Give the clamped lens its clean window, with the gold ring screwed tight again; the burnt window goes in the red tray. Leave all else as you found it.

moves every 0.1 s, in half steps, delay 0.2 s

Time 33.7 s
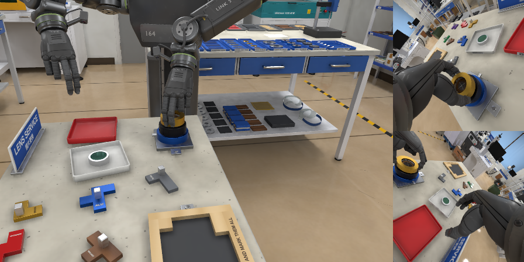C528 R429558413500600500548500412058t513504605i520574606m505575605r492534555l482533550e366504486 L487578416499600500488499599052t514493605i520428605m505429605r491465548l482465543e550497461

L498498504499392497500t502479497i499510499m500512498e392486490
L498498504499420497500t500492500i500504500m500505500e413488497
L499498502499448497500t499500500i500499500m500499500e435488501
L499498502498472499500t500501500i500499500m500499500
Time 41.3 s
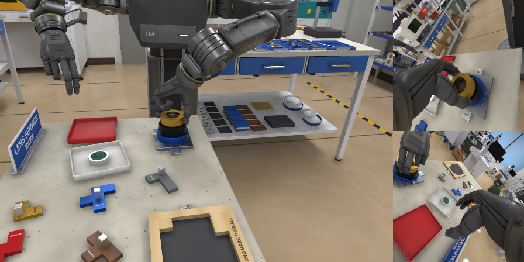C528 R429558412500600500548500412058t513504605i520574606m505575605r492534555l482533550e366504486 L487578416499600501582501443057t513496605i520427605m505427605r492466555l482467550e551522457

L502498501498480499500t499490500i500501500m500501499r500500499l500500499
L502500501499448497500t500480499i499506500m500505499r500500497l500500498
L502500501499416497500t501474497i499511499m500510498
L501498503498390499500l501500498e578466530
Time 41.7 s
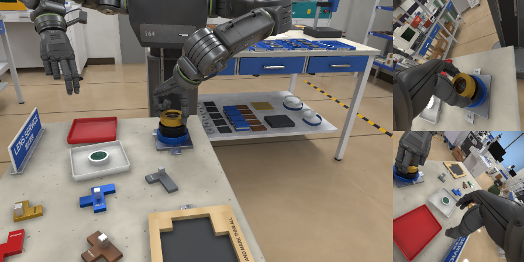C528 R429558412500600500548500412058t513504605i520574606m505575605r492534555l482533550e366504486 L487578416500600500585500448054t513494605i520428606m506428605r492466554l482467549e552521457

L501498503499376502500t502475496i499513499m499513498r499500498l501499498
L501498503499374502500r499500498e544410531
L498498504498380504500r500500498l500500498
L498498504498402504500r500500498l500500498
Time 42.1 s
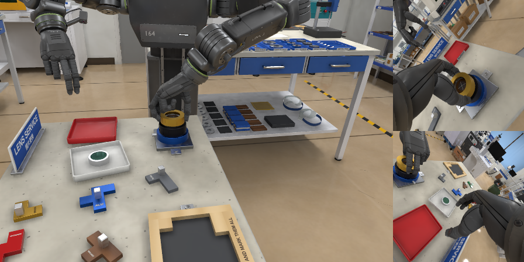C528 R429558413500600500548500412058t513504605i520574606m505575605r492534555l482533550e366504486 L487578416502600500599498513052t513493605i520429605m505428605r492466552l483467546e564512463

L498498504498426504500
L499498502501442503500m500512498r500500498l500500498
L501498503502450501500e419418508
L500500504503450499500e464468503
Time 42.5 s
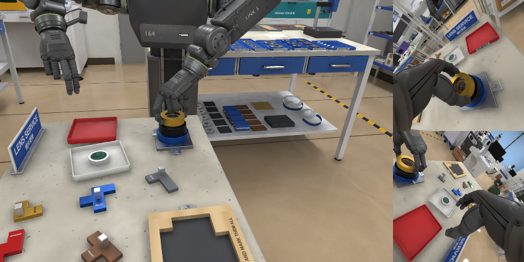C528 R429558412500600500548500412058t513504605i520574606m505575605r492534555l482533550e366504486 L487578416500600499581500559052t512493605i520429605m505429605r492466549l482467544e555491465

L500500504501442498500t503475496r500499499l500499499e521530491
L498500504500414500500e547578480
L502498501497386501500e525588471
L502498501497366501500t506476497m500514498r500499499l500499500
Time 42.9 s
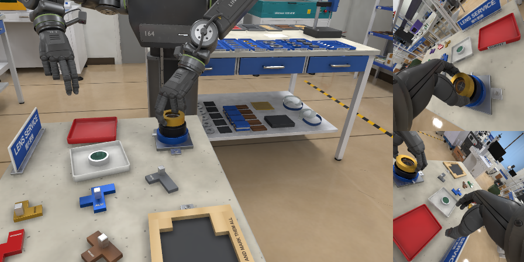C528 R429558412500600500548500412058t513504605i520574606m505575605r492534555l482533550e366503486 L487578416501600501556499583052t511492604i520429605m505428605r492465548l482466543e554490465

L502498501497362501500e431532467
L499498502498374499500e407508473
L499498502498394499500e404490482
L498498504500424500500e419484491
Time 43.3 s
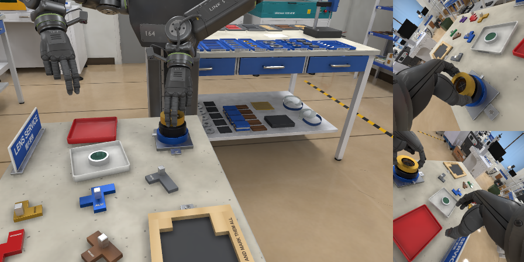C528 R429558412500600500548500412058t513504605i520574606m505575605r492534555l482533550e366504486 L487578416500600500483500599052t515493605i520429606m505429605r492464547l482465543e547498460

L501498503500452500500
L501494503t501475496m500512498r499499500
L501492503
hold
